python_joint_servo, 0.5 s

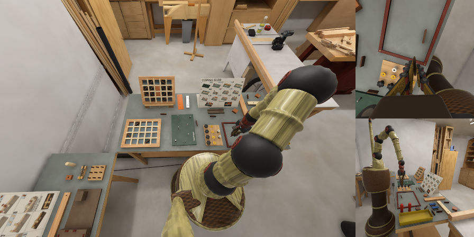R joints 53 15 41 105 -2 19 31, 300 -356 1000, 0 -1 -100, -99 -15 1, 7. Torso joints 416. Base. Camera 40 172 1891, 49 -11 -87, -22 -98 0
arm.servo_j([0.917, 0.255, 0.719, 1.833, -0.033, 0.323, 0.534])
arm.gripper.move(0.007)
torso.move(0.416)
base.move(0.000, 0.000, 0.000)

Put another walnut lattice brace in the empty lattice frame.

arm.servo_j([0.651, 0.141, 0.777, 1.998, 0.002, 0.221, 0.446])
arm.gripper.move(0.000)
